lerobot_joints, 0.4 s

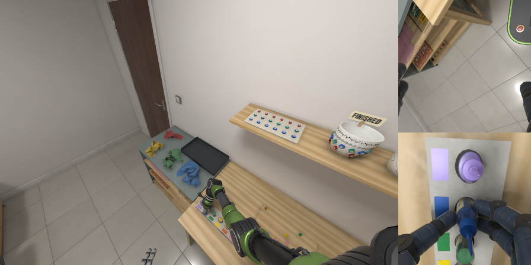R joints -13 19 48 28 -93 45, 481 -79 836, 4 -3 -100, 80 -60 4, 16, tips 0 -16 144, 12 18 147, -12 16 146. L joints -6 -56 137 0 -92 1, 167 212 1011, 48 -5 -88, -87 8 -48, 126, tips 0 75 145, 12 -74 147, -12 -74 147. Torso joints 829. Base. Camera 116 -3 1845, 76 -3 -65, -4 -100 0
{"right_j1.pos": -13.2, "right_j2.pos": 19.4, "right_j3.pos": 47.7, "right_j4.pos": 27.8, "right_j5.pos": -92.9, "right_j6.pos": 44.9, "right_grip.pos": 13, "right_thumb_x.pos": 0.0, "right_thumb_y.pos": -15.9, "right_thumb_z.pos": 144.4, "right_index_x.pos": 11.5, "right_index_y.pos": 17.8, "right_index_z.pos": 146.6, "right_middle_x.pos": -11.5, "right_middle_y.pos": 16.4, "right_middle_z.pos": 146.4, "left_j1.pos": -6.0, "left_j2.pos": -56.3, "left_j3.pos": 137.3, "left_j4.pos": 0.3, "left_j5.pos": -92.3, "left_j6.pos": 0.8, "left_grip.pos": 100, "left_thumb_x.pos": 0.0, "left_thumb_y.pos": 75.2, "left_thumb_z.pos": 145.4, "left_index_x.pos": 11.5, "left_index_y.pos": -74.1, "left_index_z.pos": 146.5, "left_middle_x.pos": -11.5, "left_middle_y.pos": -74.1, "left_middle_z.pos": 146.5, "t1.pos": 829.2, "forward.pos": 0.0, "left.pos": 0.0, "turn_left.pos": 0.0}

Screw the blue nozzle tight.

{"right_j1.pos": -13.0, "right_j2.pos": 18.0, "right_j3.pos": 51.6, "right_j4.pos": 27.9, "right_j5.pos": -95.2, "right_j6.pos": 45.8, "right_grip.pos": 19, "right_thumb_x.pos": 0.0, "right_thumb_y.pos": -20.8, "right_thumb_z.pos": 144.7, "right_index_x.pos": 11.5, "right_index_y.pos": 22.6, "right_index_z.pos": 146.8, "right_middle_x.pos": -11.5, "right_middle_y.pos": 21.2, "right_middle_z.pos": 146.6, "left_j1.pos": -6.1, "left_j2.pos": -56.3, "left_j3.pos": 137.4, "left_j4.pos": 0.3, "left_j5.pos": -92.2, "left_j6.pos": 0.9, "left_grip.pos": 100, "left_thumb_x.pos": 0.0, "left_thumb_y.pos": 75.2, "left_thumb_z.pos": 145.4, "left_index_x.pos": 11.5, "left_index_y.pos": -74.1, "left_index_z.pos": 146.5, "left_middle_x.pos": -11.5, "left_middle_y.pos": -74.1, "left_middle_z.pos": 146.5, "t1.pos": 829.2, "forward.pos": 0.0, "left.pos": 0.0, "turn_left.pos": 0.0}
